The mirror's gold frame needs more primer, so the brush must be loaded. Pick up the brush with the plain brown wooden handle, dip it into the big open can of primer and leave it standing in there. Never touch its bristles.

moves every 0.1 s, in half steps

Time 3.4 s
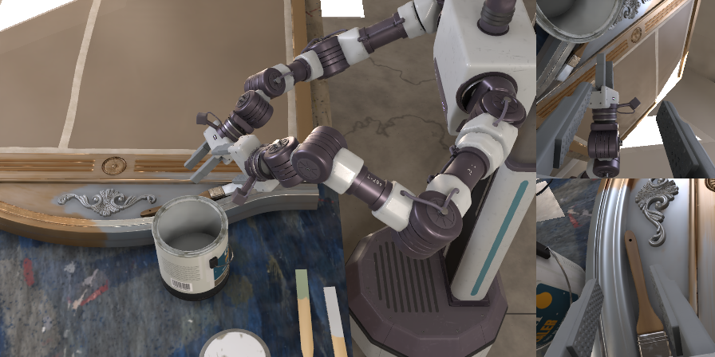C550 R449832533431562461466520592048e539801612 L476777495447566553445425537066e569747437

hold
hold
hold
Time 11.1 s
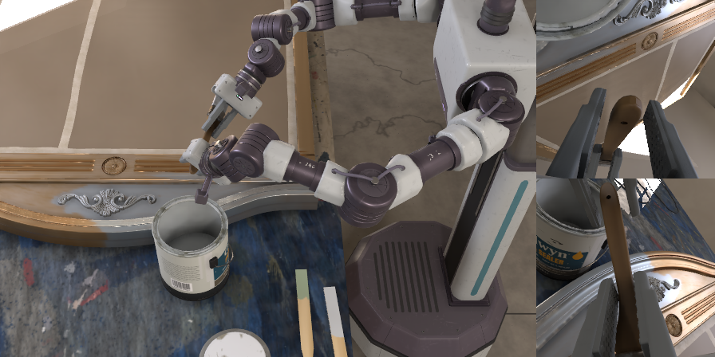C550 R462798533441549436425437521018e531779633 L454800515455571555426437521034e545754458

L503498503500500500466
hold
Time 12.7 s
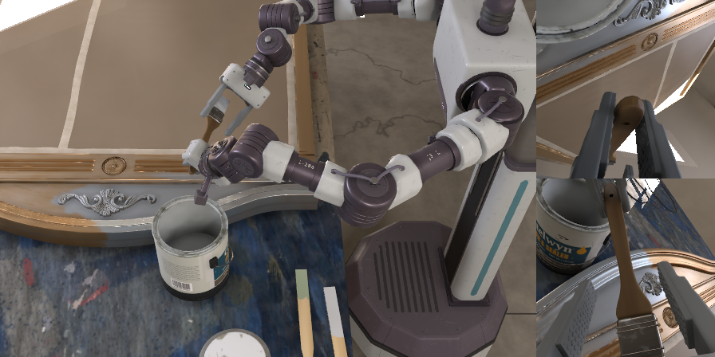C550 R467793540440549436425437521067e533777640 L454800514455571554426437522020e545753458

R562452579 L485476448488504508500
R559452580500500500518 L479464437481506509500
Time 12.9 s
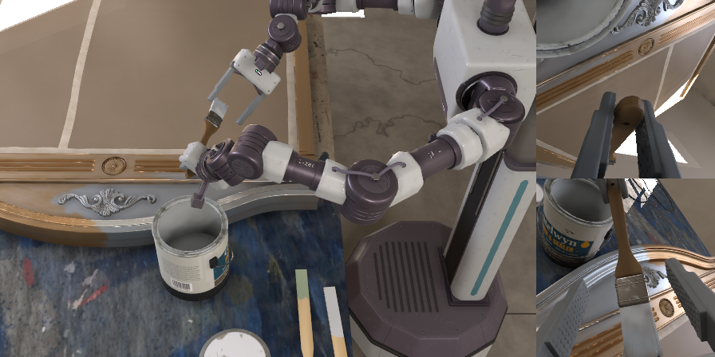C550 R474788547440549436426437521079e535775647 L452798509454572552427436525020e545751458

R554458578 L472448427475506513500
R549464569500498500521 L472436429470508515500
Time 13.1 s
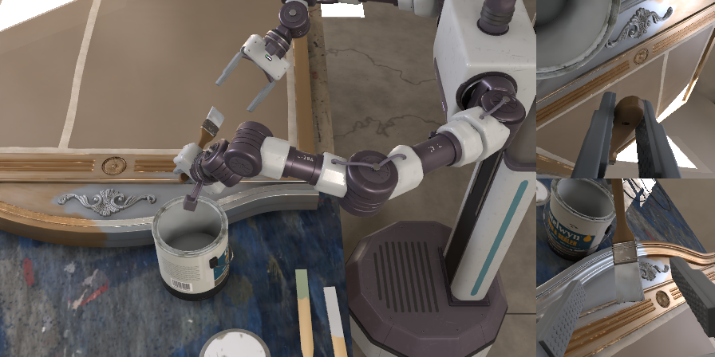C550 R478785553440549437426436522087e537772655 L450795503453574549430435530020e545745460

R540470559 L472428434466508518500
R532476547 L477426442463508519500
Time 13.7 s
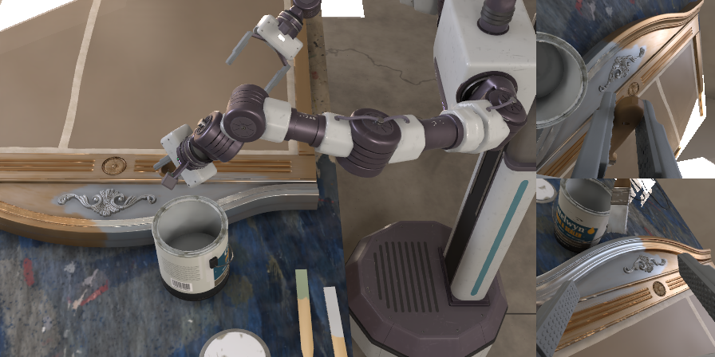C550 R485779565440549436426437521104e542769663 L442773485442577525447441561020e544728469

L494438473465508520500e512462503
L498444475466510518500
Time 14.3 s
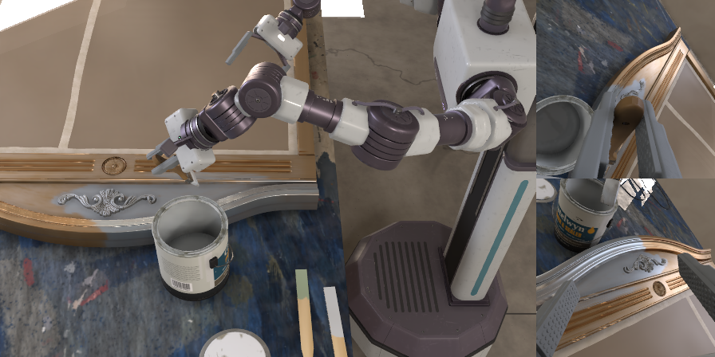C550 R485780565441549436426437521104e542769663 L440758476429570504465459584020e550720464

L506494461469510517500
L506506461471508516500
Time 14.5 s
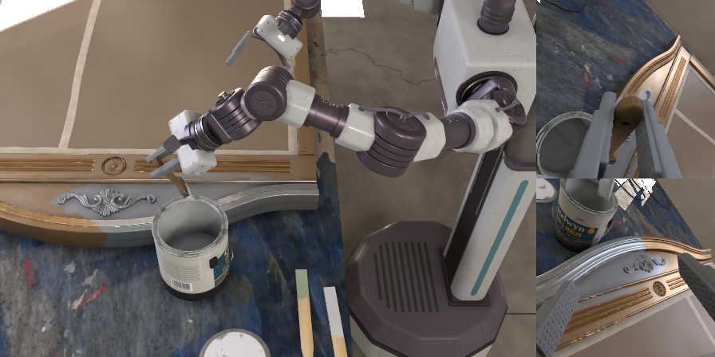C550 R485780565441549436426437521104e542769663 L440758472425566499470467590020e553721460

L505508474483506510500
R502498501
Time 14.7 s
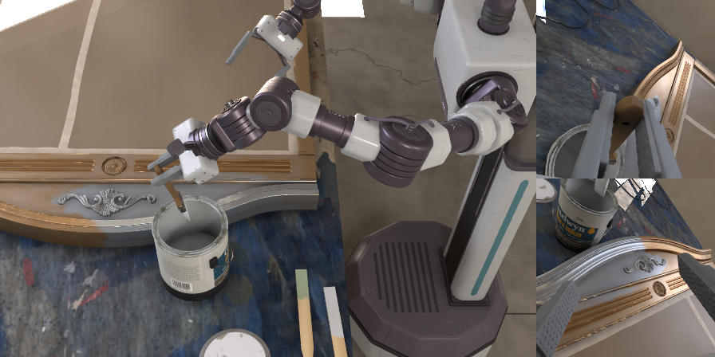C550 R485779564441549436426437521104e542769663 L440759469422563496473473592020e555722457

hold
hold
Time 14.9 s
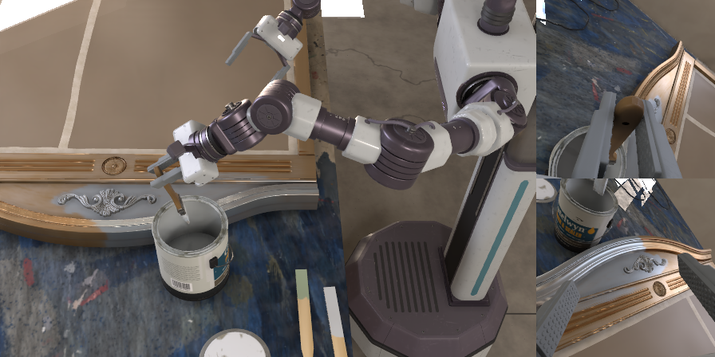C550 R485779564441549436426437521104e542769663 L440759468422562496474473593020e555722456

hold
hold
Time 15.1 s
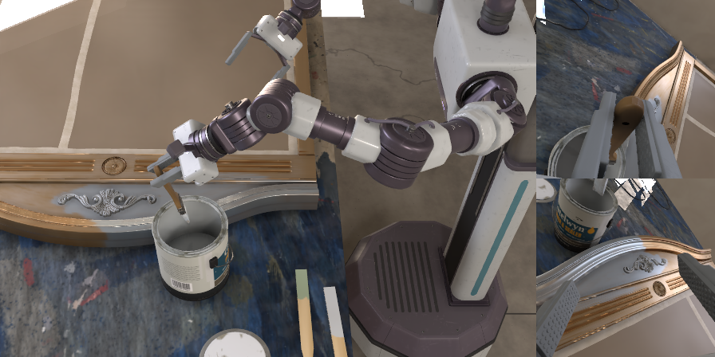C550 R485779565441549436426437521104e542769663 L440759469422563496474473593020e555722456

L499518513493504501500
L492538525487508501500
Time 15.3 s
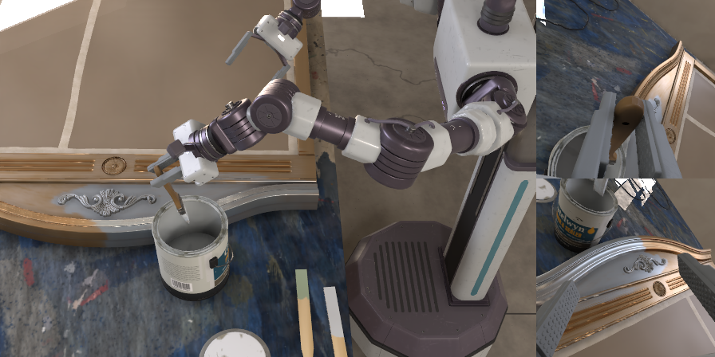C550 R485779564441549436426437521104e542769663 L440760469422562496475474593020e555723456

L486560538480510500500
L484568543478512499500
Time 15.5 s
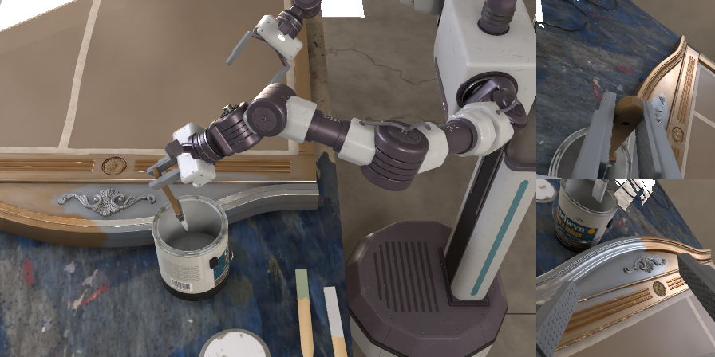C550 R485779564441549436426437521104e542769663 L438766472422562495478480596020e553725458

L485582546478514501500
L483590545478516501500e469536522
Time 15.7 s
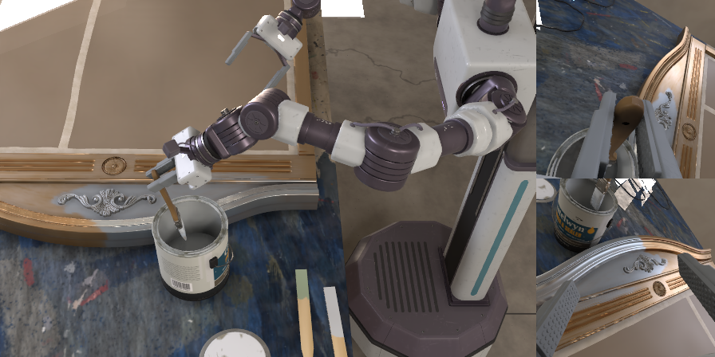C550 R485780565441549436426437521104e542769663 L437771476422562493481486597020e550728459

L484596537480514500500
L484592526485510500500
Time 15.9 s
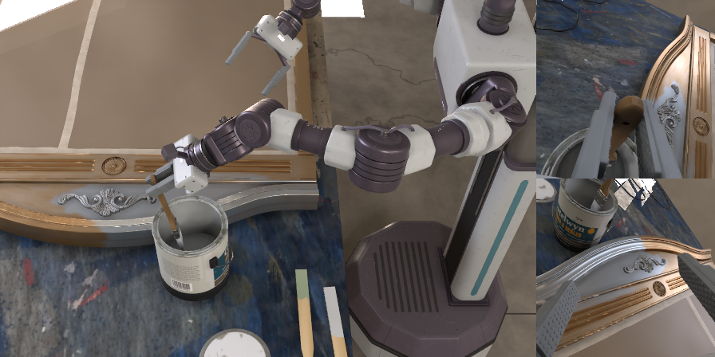C550 R485779565441549436426437521104e542769663 L434783481421561493487495599020e548731461

L487588514489508500500
L491576505
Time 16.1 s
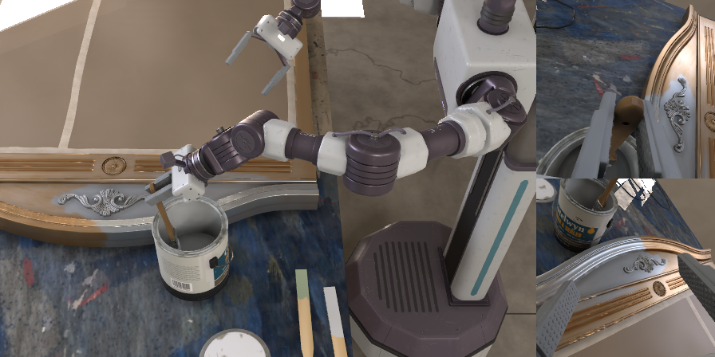C550 R485779565441549436426437521104e542769663 L432793483421561492490500600020e545736462

L497564501
L502552501
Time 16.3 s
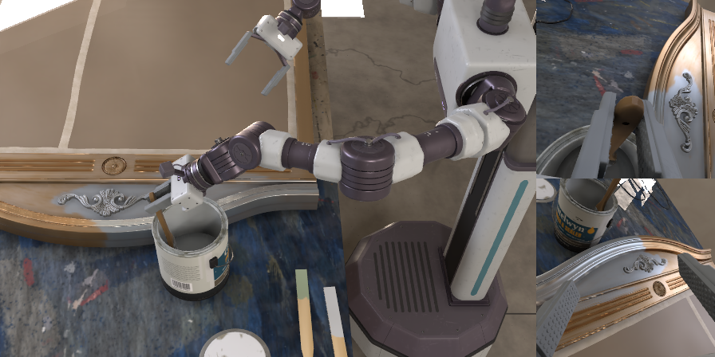C550 R485780565441549436426437521104e542769663 L431800483421561493491500600020e544740462

L504538502
L504526502
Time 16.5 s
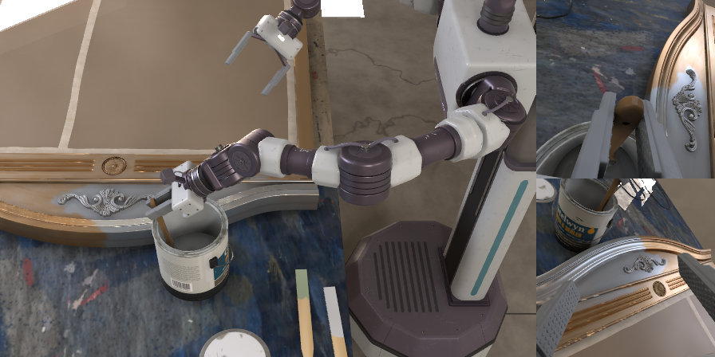C550 R485779565441549436426437521104e542769663 L431805483421560493491500600020e544743462

L504514500
hold
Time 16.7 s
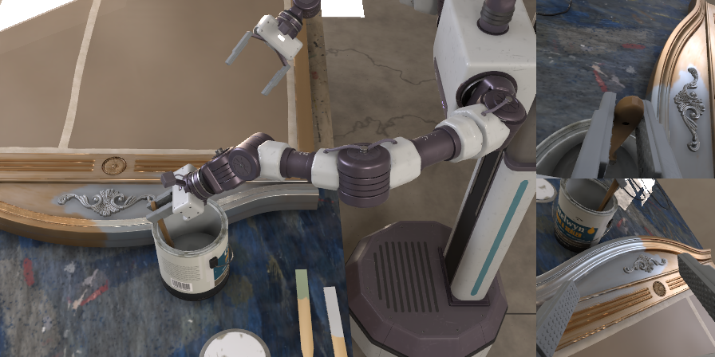C550 R485779565441549436426437521104e542768663 L432806483421560493491500600020e543744462

hold
hold
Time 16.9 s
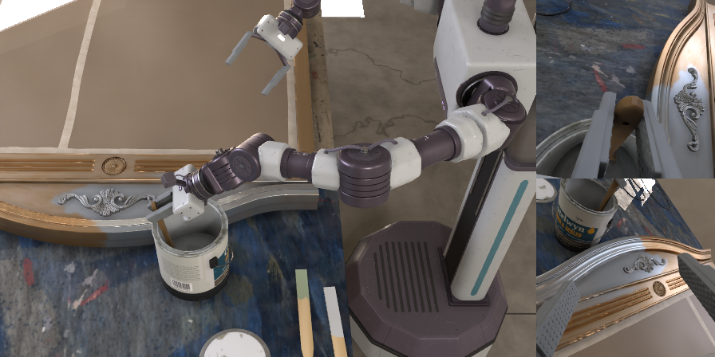C550 R485779565441549436426437521104e542769663 L432806483421560493491500600020e544744462

hold
L502498501497500501521
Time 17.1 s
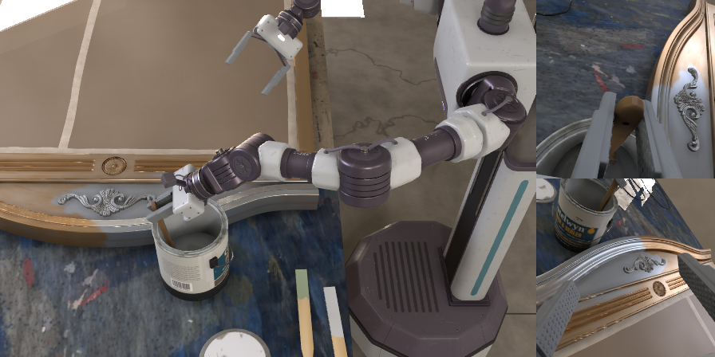C550 R485779565441549436426437521104e542769663 L432806483421560493491500600020e543744462

hold
hold
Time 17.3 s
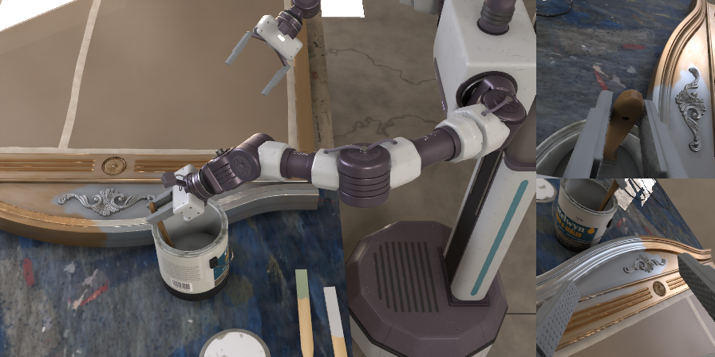C550 R485780565441549436426437521104e542769663 L432807483421560492491501600030e543744462

hold
hold
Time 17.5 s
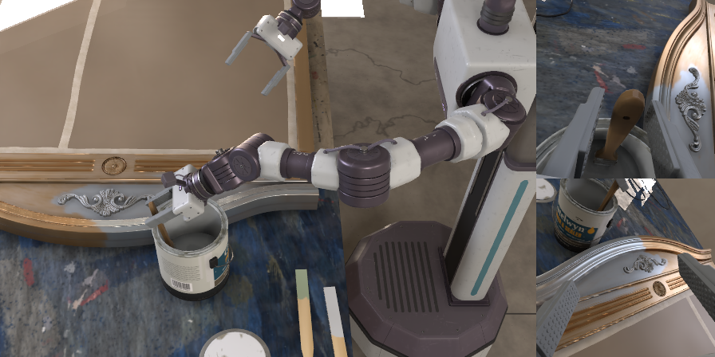C550 R485780565441549436426437521104e542769663 L432807483421560492491501600042e543744462

hold
L512490503500500500516
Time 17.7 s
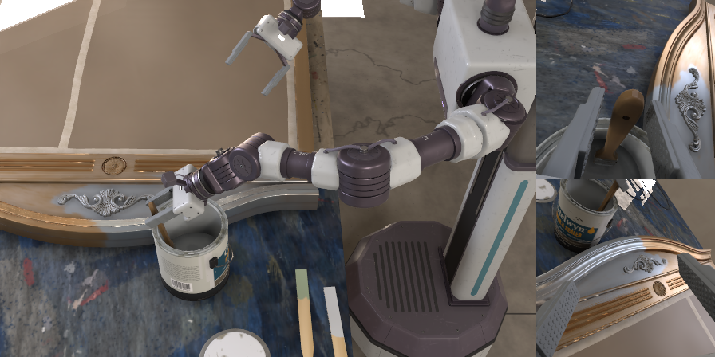C550 R485779565441549436426437521104e542769663 L432807483420560492491501600041e543744462

L529478504
L548462505500500500531e523470477
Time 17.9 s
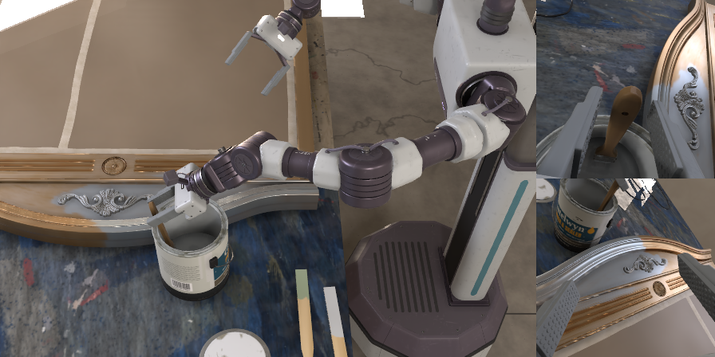C550 R485780565441549436426437521104e542769663 L433806483421560492491501600045e545743461

L560450506
L567440507500500500531
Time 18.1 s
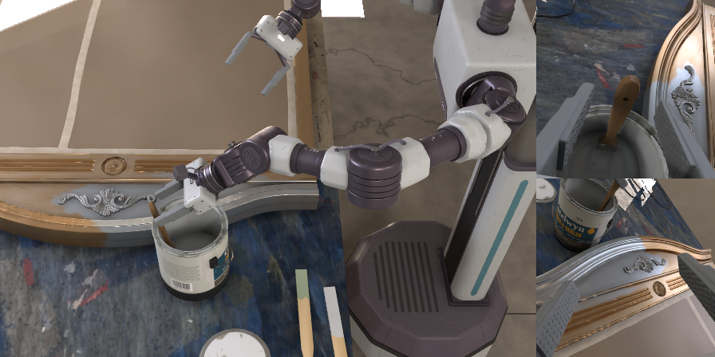C550 R485779565441549436426437521104e542769663 L439800483420560492491501600066e548739457

L571436507
L571436507501500498529
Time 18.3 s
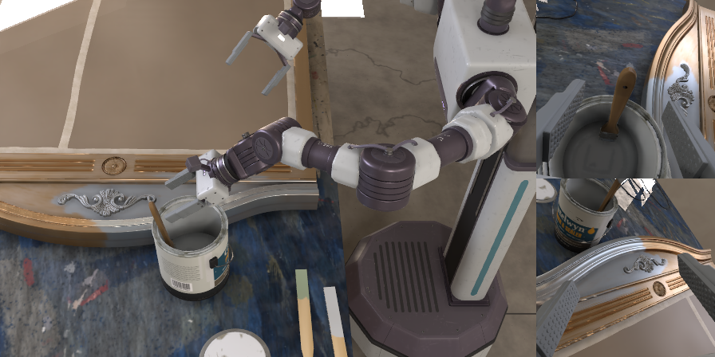C550 R485779565441549436426437521104e542769663 L446794484420560492491501600084e552735453

L569438508
L560444508
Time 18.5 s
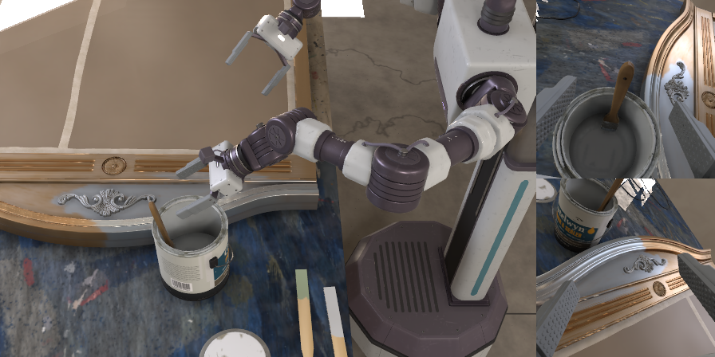C550 R485779565441549436426437521104e542769663 L453788485420560493491500600102e557732450

L551450507
L537466505
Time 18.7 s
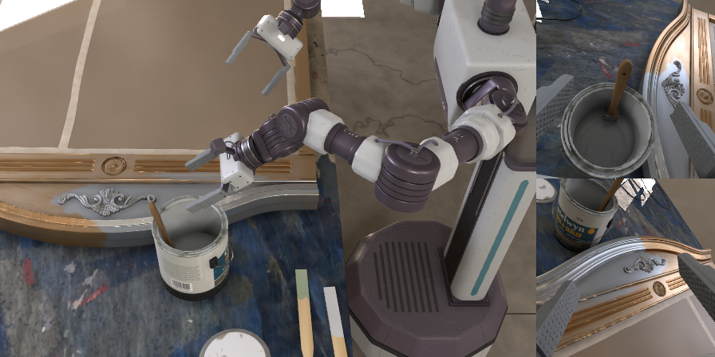C550 R485779565441549436426437521104e542769663 L458783485420560493491501600104e559729449

hold
hold
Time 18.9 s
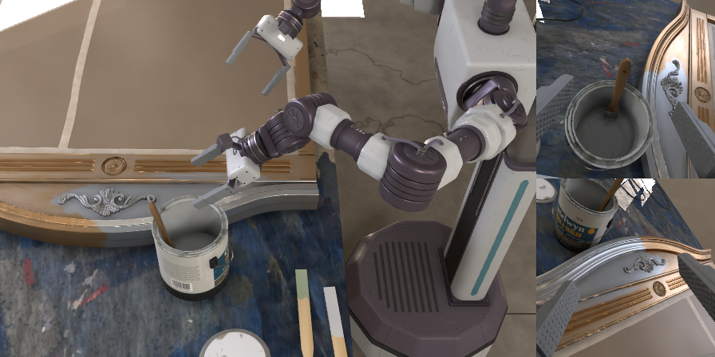C550 R485779565441549436426437521104e542769663 L460781485421560493491500600104e561728448

L502500501
hold
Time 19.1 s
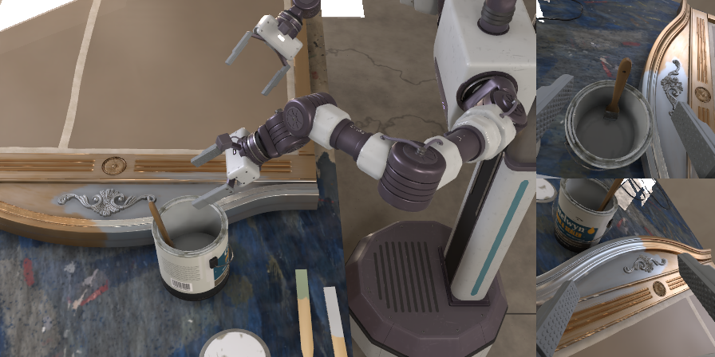C550 R485779565441549436426437521104e542769663 L460781485421560493491500600104e561728448

hold
hold
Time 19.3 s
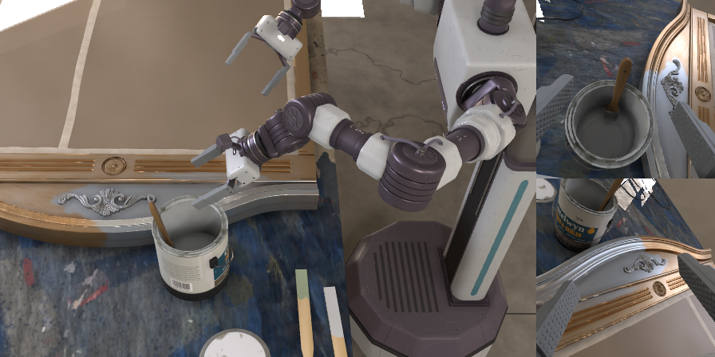C550 R485780565441549436426437521104e542769663 L460781485421561493491501600104e561728448

hold
hold
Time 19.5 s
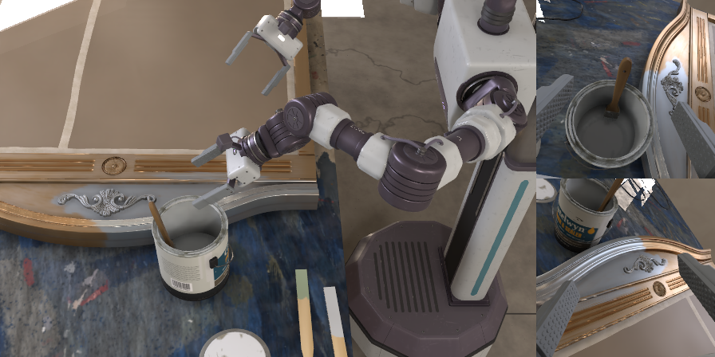C550 R485779565441549436426437521104e542769663 L460781485421561493491501600104e561728448

hold
hold
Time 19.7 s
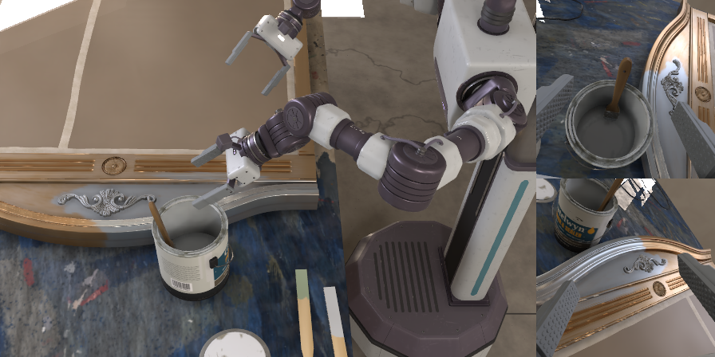C550 R485779565441549436426437521104e542769663 L460781485421561493491501600104e561728448

hold
hold
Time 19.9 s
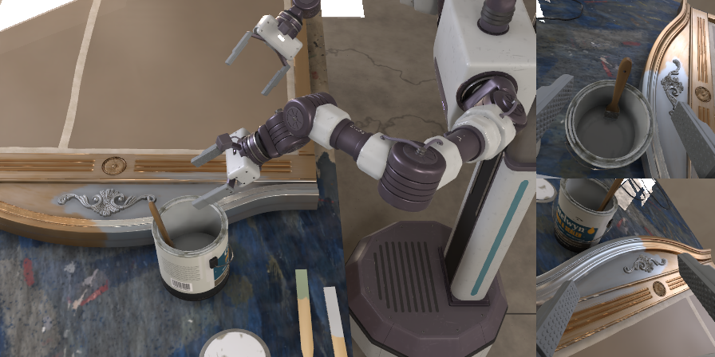C550 R485779565441549436426437521104e542769663 L460781485421561493491501600104e561728448

hold
hold
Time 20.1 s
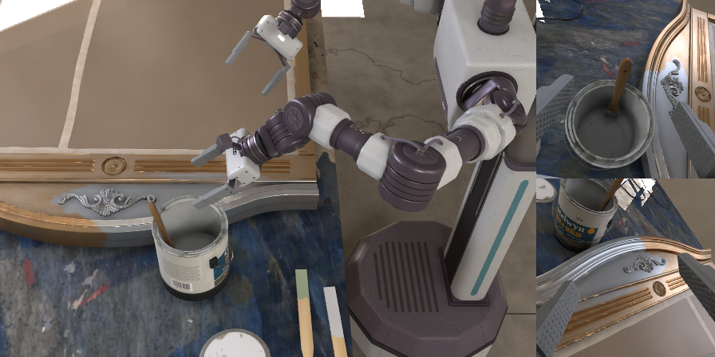C550 R485779565441549436426437521104e542769663 L460781485421561493491501600104e561728448

done
